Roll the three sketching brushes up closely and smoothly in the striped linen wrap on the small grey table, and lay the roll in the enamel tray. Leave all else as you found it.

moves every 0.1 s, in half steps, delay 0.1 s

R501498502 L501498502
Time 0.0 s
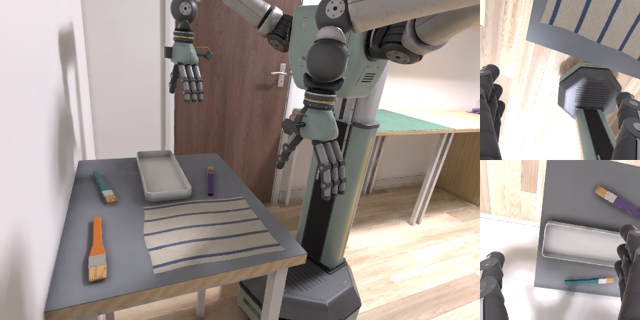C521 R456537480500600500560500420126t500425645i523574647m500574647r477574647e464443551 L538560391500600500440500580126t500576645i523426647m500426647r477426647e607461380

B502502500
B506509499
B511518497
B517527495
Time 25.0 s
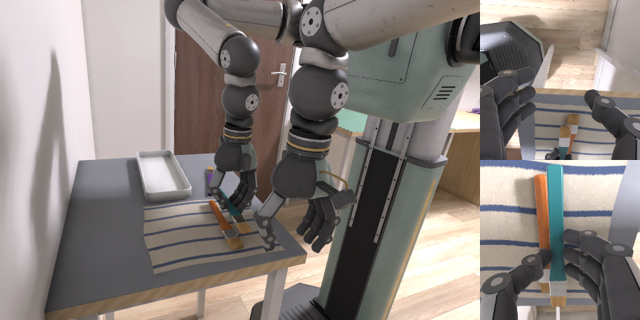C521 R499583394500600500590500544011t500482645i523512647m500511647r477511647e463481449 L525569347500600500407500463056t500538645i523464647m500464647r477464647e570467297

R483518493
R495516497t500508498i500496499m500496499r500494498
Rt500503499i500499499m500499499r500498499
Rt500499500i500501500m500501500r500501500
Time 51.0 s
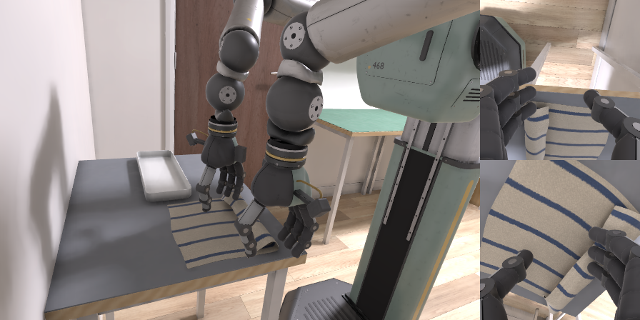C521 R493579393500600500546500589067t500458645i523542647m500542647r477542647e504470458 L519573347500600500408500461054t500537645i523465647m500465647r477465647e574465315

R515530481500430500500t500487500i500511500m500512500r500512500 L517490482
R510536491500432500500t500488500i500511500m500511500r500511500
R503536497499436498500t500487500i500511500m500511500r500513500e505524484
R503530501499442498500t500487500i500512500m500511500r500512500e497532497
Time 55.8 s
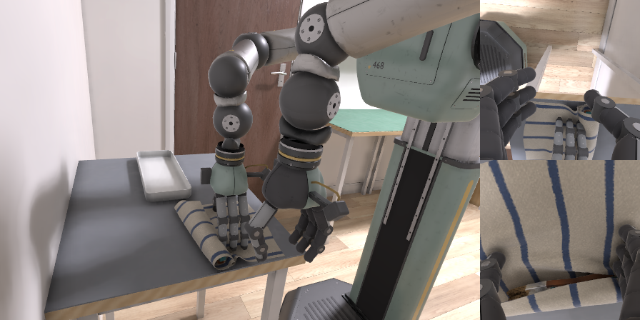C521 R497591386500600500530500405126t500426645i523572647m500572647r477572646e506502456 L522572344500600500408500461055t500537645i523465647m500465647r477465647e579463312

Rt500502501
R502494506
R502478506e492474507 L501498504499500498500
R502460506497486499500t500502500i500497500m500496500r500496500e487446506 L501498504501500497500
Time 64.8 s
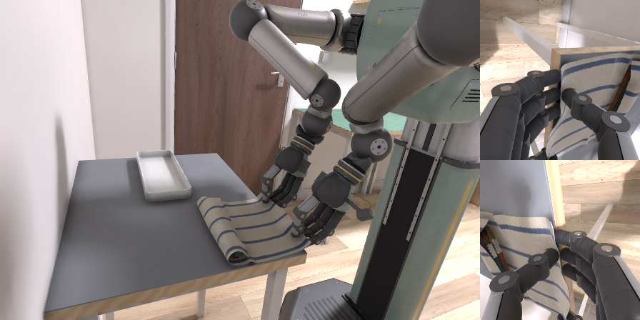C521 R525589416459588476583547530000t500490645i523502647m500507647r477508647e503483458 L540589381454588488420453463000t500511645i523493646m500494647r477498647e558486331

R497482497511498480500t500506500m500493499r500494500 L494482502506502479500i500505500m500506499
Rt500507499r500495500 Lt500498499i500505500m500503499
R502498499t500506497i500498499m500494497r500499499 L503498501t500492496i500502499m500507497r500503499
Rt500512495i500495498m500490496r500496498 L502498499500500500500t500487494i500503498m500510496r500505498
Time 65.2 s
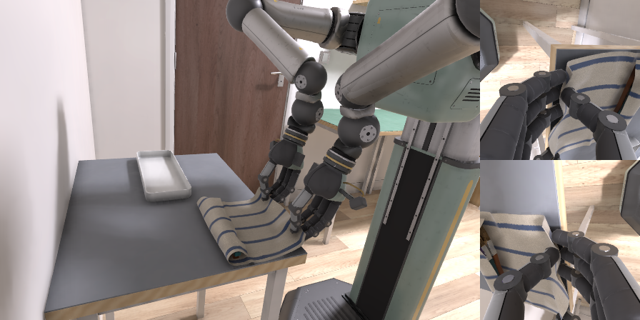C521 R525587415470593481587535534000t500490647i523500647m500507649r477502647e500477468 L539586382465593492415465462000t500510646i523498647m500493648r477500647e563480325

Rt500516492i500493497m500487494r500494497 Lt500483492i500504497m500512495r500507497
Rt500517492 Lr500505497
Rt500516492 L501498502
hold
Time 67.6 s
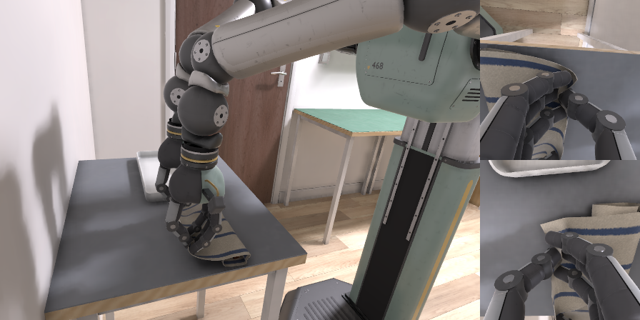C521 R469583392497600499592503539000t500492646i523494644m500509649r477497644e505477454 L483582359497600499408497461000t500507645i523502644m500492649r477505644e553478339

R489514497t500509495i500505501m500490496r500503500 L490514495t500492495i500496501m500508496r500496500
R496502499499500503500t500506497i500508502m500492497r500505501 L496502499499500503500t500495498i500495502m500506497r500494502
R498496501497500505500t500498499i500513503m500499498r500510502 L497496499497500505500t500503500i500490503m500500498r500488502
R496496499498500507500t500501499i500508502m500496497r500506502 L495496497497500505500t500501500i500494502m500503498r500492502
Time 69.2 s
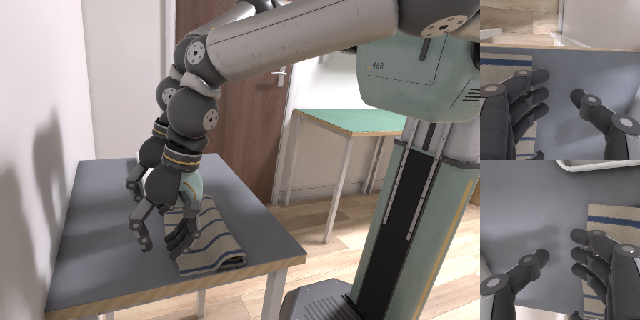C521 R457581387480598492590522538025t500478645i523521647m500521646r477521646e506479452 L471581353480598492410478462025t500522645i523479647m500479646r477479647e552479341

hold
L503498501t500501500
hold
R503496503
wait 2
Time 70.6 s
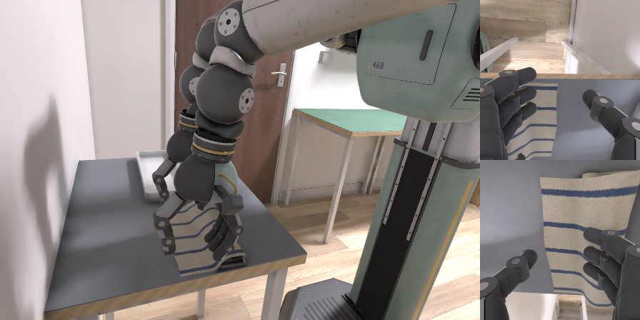C521 R477575384490599496592511538056t500463645i523536647m500536646r477536647e506474452 L489571343487599495409486462056t500537645i523464647m500464647r477464647e562470326

R577506493505500488500 L595484504501500491500
R560510498505500488500i500501500r500501500 L594484505504500492500
R541512504505500490500 L587484504504500492500e544484467
R521508506 L556490504
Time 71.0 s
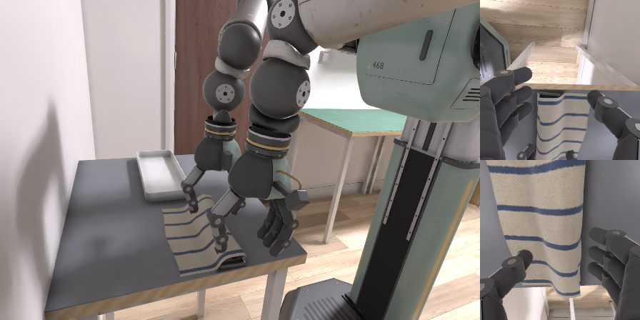C521 R492577382498600499592502538063t500459645i523540647m500539646r477540647e508475449 L510568343492600497408492461063t500541645i523461647m500461647r477461647e574466315

hold
R499500504
hold
hold
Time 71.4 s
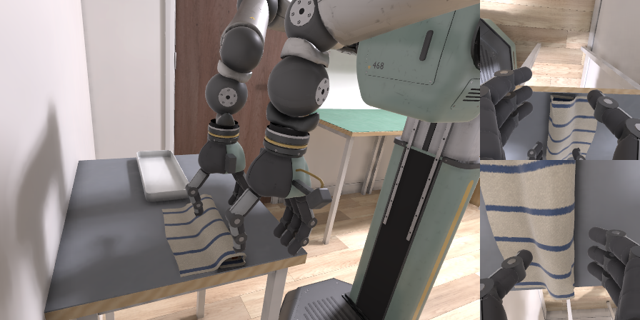C521 R493578383500600500592500538063t500459645i523540647m500539646r477540647e508476449 L514567343494600498408493461063t500541645i523461647m500461647r477460647e578464312

hold
L503498501
L503498501
hold
hold
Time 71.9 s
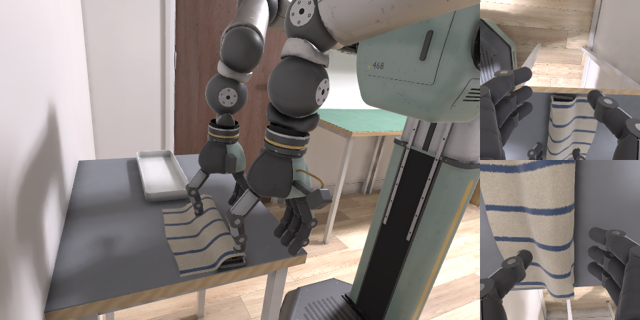C521 R493578382499600500592500538063t500459645i523540647m500539646r477540647e508476449 L514568343494600498408493461063t500541645i523461647m500461647r477460647e578464312

R491510499 L537492503501500496500
R482524495 L569486506502500493500
R486534496 L568486504504500492500
R496538499500502500500t500502500i500498500m500498500r500498500 L551492503504500492500
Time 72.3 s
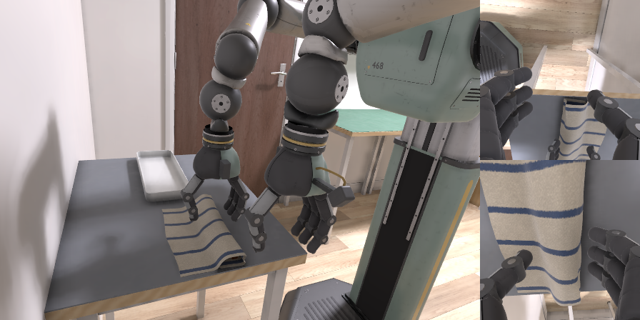C521 R490582382500600500592500538063t500459645i523540647m500539646r477540647e508478447 L523566343497600499408497461063t500541645i523461647m500461647r477460647e582464310

R499536503t500505500i500495500m500495500r500495500 L526496502
R499526504e505514490
R501514504t500505500i500495500m500495500r500495500
Rt500505500i500495500m500495500r500495500
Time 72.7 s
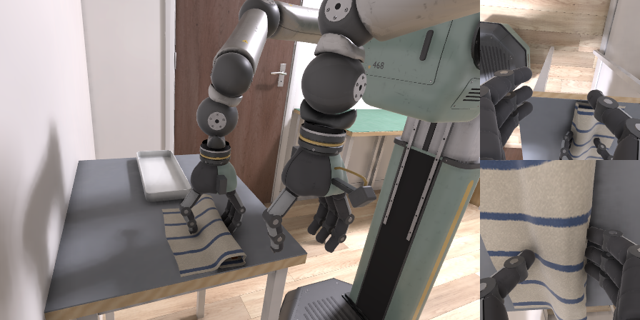C521 R490589382500600501593500538055t500462645i523536647m500535646r477536647e509482445 L528565343500600500408500461063t500541645i523461647m500461647r477460647e586464307

R503500501t500505500i500495500m500495500r500495500
Rt500505500i500495500m500495500r500495500
Rt500505500i500494500m500495500r500495500
R501498502t500505500i500494500m500495500r500495500
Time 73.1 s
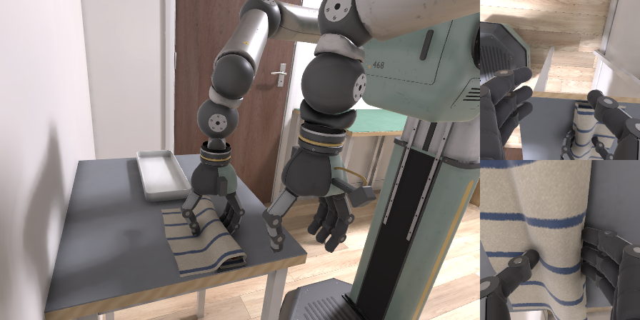C521 R490589381500600500593500538045t500467645i523531647m500530646r477530647e510483445 L528565343500600500408500461063t500541645i523461647m500461647r477460647e586463307

Rt500506500i500494500m500495500r500495500
Rt500506500i500494500m500495500r500495500
Rt500506500i500494500m500495500r500495500
Rt500506500i500494500m500495500r500495500
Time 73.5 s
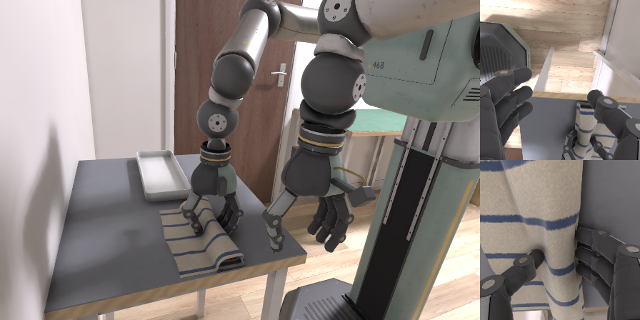C521 R490589381500600500593500538033t500473645i523524647m500524646r477525647e510483445 L528565343500600500408500461063t500541645i523461647m500461647r477460647e586463307

Rt500506500i500494500m500495500r500495500
Rt500506500i500494500m500495500r500495500
Rt500506500i500494500m500495500r500495500
Rt500506500i500494499m500495500r500494500
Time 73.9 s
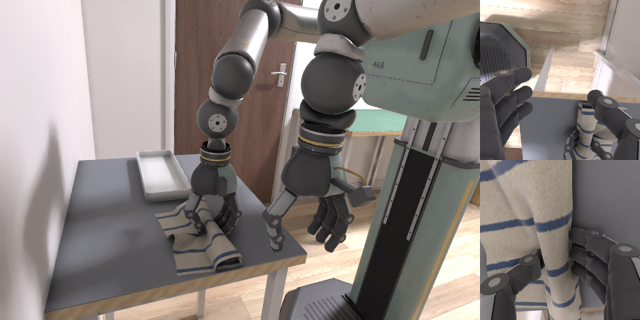C521 R490589381500600500593500538021t500480645i523518647m500518646r477519647e510483445 L528565343500600500408500461063t500541645i523461647m500461647r477460647e586463307

Rt500506499i500493499m500495500r500494499
Rt500502499m500495500r500494499
Ri500493499m500494500r500493499
Ri500492499m500494499
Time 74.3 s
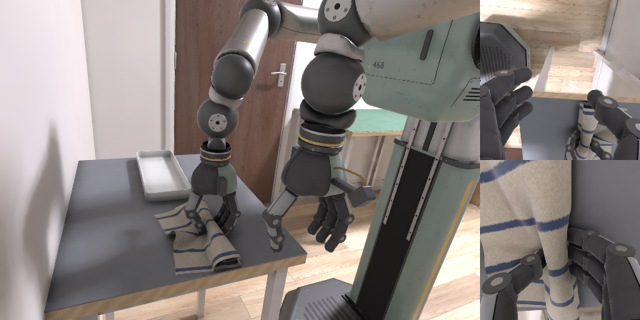C521 R490589381500600500593500538017t500480646i523515648m500515647r477516647e510483445 L528565343500600500408500461063t500541645i523461647m500461647r477460647e586463307

Rt500503499m500493499r500494499
Ri500492499m500493499r500493499
Ri500491498m500493499
Rt500504499m500492499r500493500 L501498504
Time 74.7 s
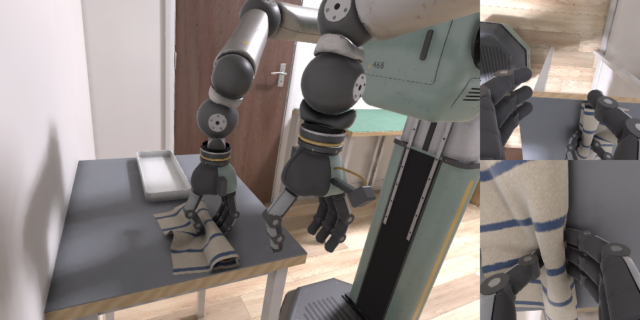C521 R490589381500600500593500538017t500477646i523512648m500511648r477513648e510483445 L528565343500600500408500461063t500541645i523461647m500461647r477460647e586463307

R499500503i500496498m500492499r500493499
Rt500505498m500496498r500492498
R501500504t500505498m500497498r500491498
hold
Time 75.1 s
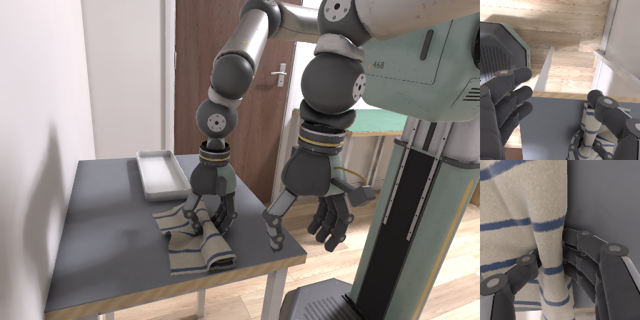C521 R490589381500600500593500538017t500475647i523510648m500509648r477509648e510483444 L528565343500600500408500461063t500541645i523461647m500461647r477460647e586463307

Rm500497499r500496498
R501486504t500510497i500495498m500495498r500495497
R501466504t500504498i500496499m500497499r500496498
R503442501i500493499m500493499r500497499
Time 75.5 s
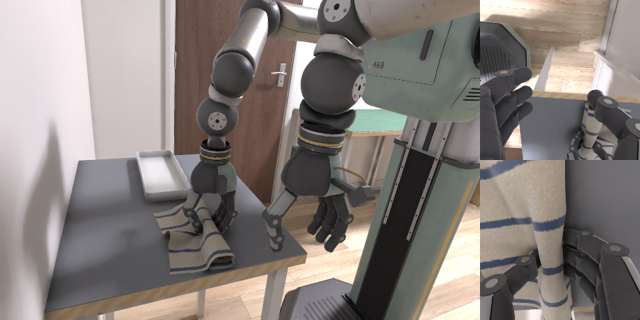C521 R490587381500600500593500538016t500474646i523510647m500508647r477508648e510482445 L528566343500600500408500461063t500541645i523461647m500461647r477460647e586463307

R505424503t500503499
R503420516t500503499i500492499m500493499r500498499
R500426534t500503499i500494499m500496499r500498499
R497448557t500508498i500496498m500495498r500496499
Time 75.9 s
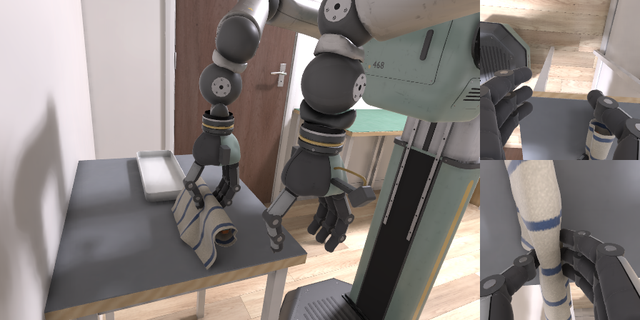C521 R490572383499600500593500538016t500472646i523506648m500506648r477507647e508473449 L528565343500600500408500461063t500541645i523461647m500461647r477460647e586463307

R495474579t500512497i500495497m500494497r500494498
R490494589t500514496i500494496m500493496r500493497
R486498590499498498500e478490578
R482498589e484488576 L501498502
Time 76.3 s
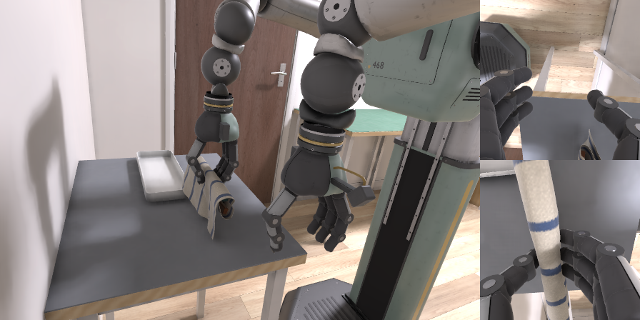C521 R488567400500600500593500538016t500472646i523506647m500505647r477506647e503467464 L528565343500600500408500461063t500541645i523461647m500461647r477460647e586463307

R479498586e488490571
R474498585
R474500585t500514496
R474500585
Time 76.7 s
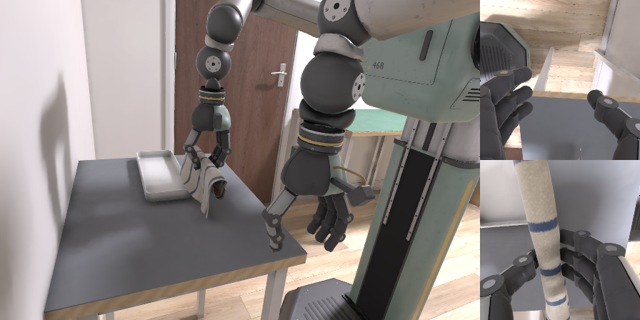C521 R483568418500600500592500538016t500472646i523506647m500505647r477506647e500464482 L528565343500600500408500461063t500541645i523461647m500461647r477460647e586464307

R472500586
R474500584
R474500585
R474500584501498502500e509498562
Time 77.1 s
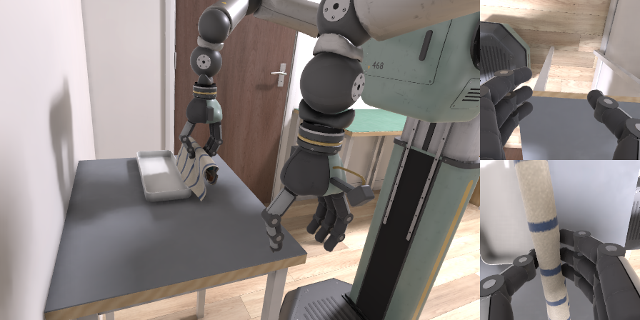C521 R478568437500600500592500538016t500472646i523506647m500505647r477506647e500464498 L528565343500600500408500461063t500541645i523461647m500461647r477460647e586464307

R475500581e511494557
R480498569
R486498555
R492498534
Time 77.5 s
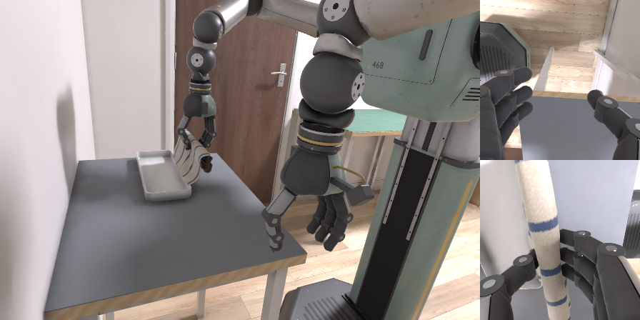C521 R472568453500600500592500539016t500472646i523506647m500505647r477506647e502464512 L528565343500600500408500461063t500541645i523461647m500461647r477460647e586464307

R498498513
R501498502
R502498499
hold
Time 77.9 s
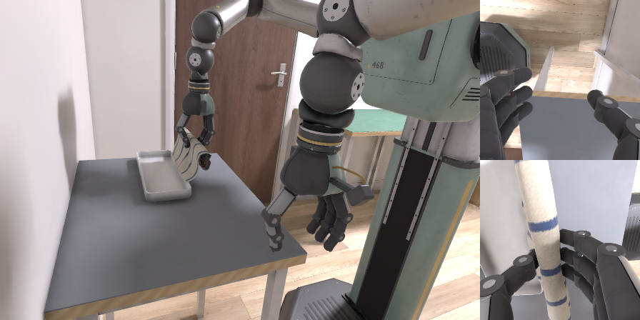C521 R471568456500600500592500539016t500472646i523506647m500505647r477506647e503464515 L528565343500600500408500461063t500541645i523461647m500461647r477460647e586464307

hold
hold
R504498499
hold
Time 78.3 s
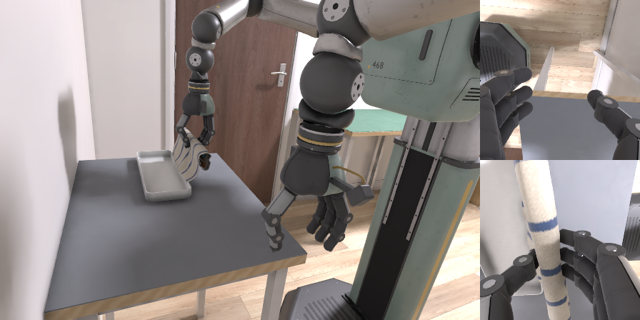C521 R471568456500600500592500539016t500472646i523506647m500505647r477506647e503464515 L528565343500600500408500461063t500541645i523461647m500461647r477460647e586464307

hold
hold
R514494506
R529492512
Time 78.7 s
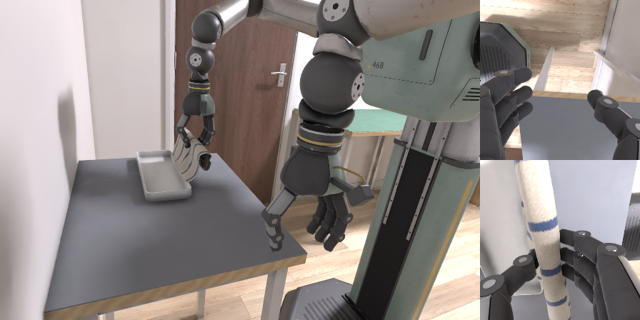C521 R472568456500600500592500539016t500472646i523506647m500505647r477506647e503464515 L528565343500600500408500461063t500541645i523461647m500461647r477460647e586464307

R534492515
R531494513
R519496509
hold
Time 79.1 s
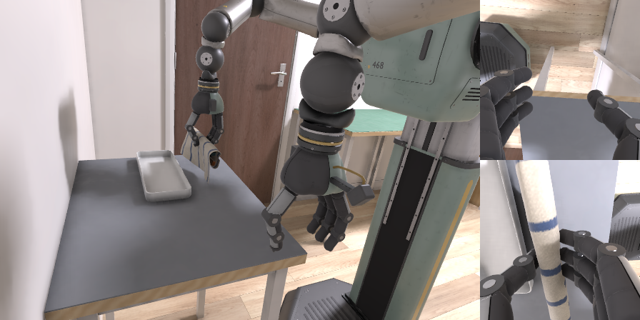C521 R478567458500600500592500539016t500472646i523506647m500505647r477506647e505464519 L528565343500600500408500461063t500541645i523461647m500461647r477460647e586464307

R502498499
hold
hold
hold
